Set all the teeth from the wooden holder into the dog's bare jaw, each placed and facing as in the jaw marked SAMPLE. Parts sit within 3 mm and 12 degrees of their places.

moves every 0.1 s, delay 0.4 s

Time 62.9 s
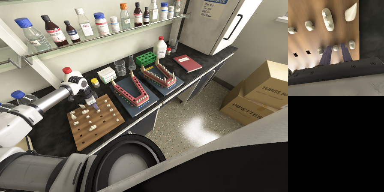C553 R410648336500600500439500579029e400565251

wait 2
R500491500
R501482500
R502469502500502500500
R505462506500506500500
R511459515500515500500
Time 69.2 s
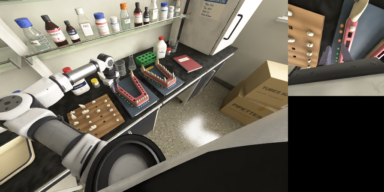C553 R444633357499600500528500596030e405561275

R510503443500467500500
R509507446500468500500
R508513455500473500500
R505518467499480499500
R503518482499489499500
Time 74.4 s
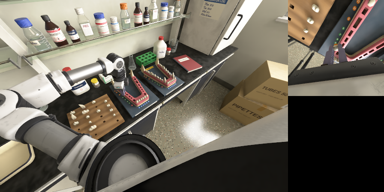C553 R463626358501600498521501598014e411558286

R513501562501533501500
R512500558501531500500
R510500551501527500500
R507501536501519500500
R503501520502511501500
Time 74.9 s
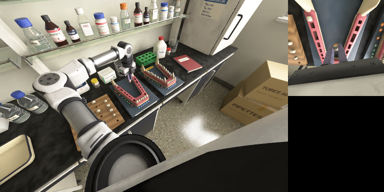C553 R470626386500600498567501574014e428564311

R500501508
R499500502501501500500
hold
hold
R500500500
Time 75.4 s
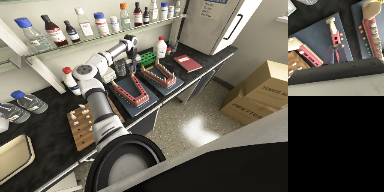C553 R473626405499600500588501547014e441566321

R499505500
R499513500
R499520500
R499521500
R499518500
R500515500
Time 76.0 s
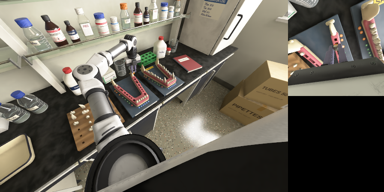C553 R473627405500600500588500547014e440568321

R500511500
R500509500
R500508500
R500507500500500499500
R500506500
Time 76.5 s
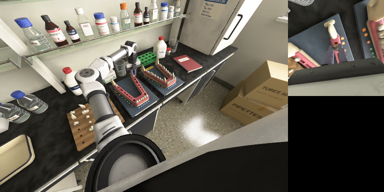C553 R473636405500600500588500547014e440572322

R500505500
hold
hold
R500500500
hold
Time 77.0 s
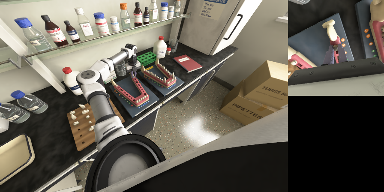C553 R473639405501600500588499547014e440574322

hold
R500500500500500500516
hold
hold
hold
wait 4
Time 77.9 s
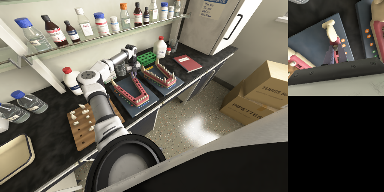C553 R473640405501600500588499547028e440574322

R500493500
R500486500
R500481500
R500482499
R498488496500497500500
R495495491500494500500
R489500478500485500500
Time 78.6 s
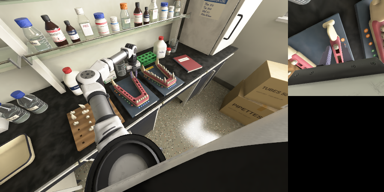C553 R473636405501600500588499547030e440572321

R484500466499477500500
R479500456499471500500
R478500452499468500500
R477500450500467500500
R476500450500466500500
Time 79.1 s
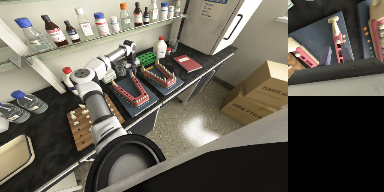C553 R470633399500600500581499558030e432569315

R476500449499466500500
R476500449499466500500
R477500449499467500500
R477500450499467500500
R477500450499466499500
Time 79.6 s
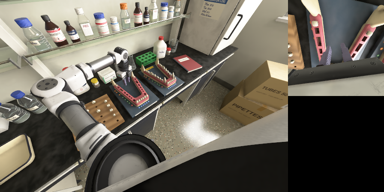C553 R459633375500600501538499592030e414564294

R476501450499466499500
R476504450499467500500
R478508453499469500500e490498448
R482514461500474500500
R487518471500480500500
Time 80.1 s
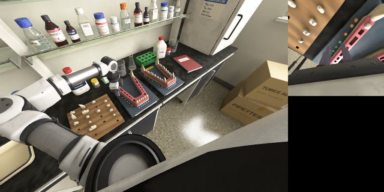C553 R448633349500600500481500598030e404559269

R492518484499489500500
R497514493
R499508499500499500500
hold
hold
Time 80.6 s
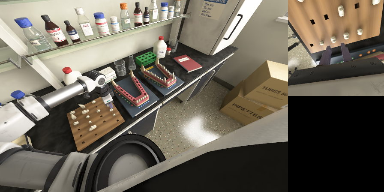C553 R439638330500600500440500580030e401560251

hold
R500505501
R500510501
R500513501
R500513500
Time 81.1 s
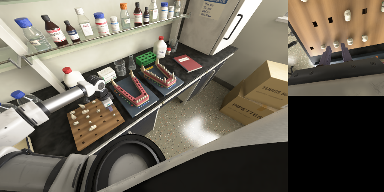C553 R439641329501600500438501579030e401561250

R500511500
R500508500
hold
R500501500
hold
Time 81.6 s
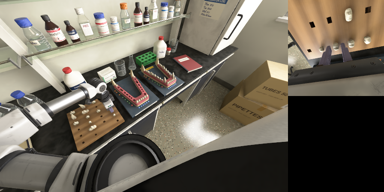C553 R439647329501600499438501579030e401564252

R500500500501500500482
hold
hold
hold
hold
hold
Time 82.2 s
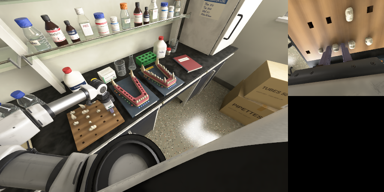C553 R439648329501600501438500579030e400564251

hold
R500500500499500500495
hold
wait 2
R500492500
R500482500
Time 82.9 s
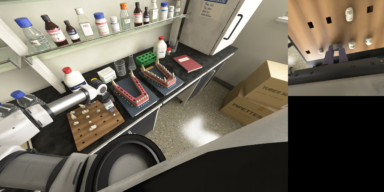C553 R439648329501600500438501579015e400564252

R502470503501502500500
R505465509500506500500
R511466521500515500500
R517472533500523500500
R522484541500529500500
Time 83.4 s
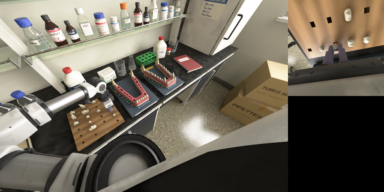C553 R439641330501600500439500579015e401561251

R524494545500532501500
R526500547500533500500
R526501547500534500500
R525500547501534500500
R525500547501534500500
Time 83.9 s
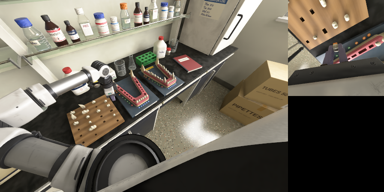C553 R447630346500600500474500597015e404558268

R525500547501533500500
R525501547500533500500
R525500547501534500500
R525500546501534500500
R525500546501533500500
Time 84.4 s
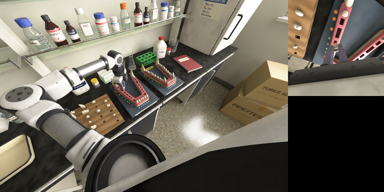C553 R460630369501600499532500595015e414563293

R523500544501532500500
R519501536501526500500
R514503527501519500500
R508504515501511500500
R503503507
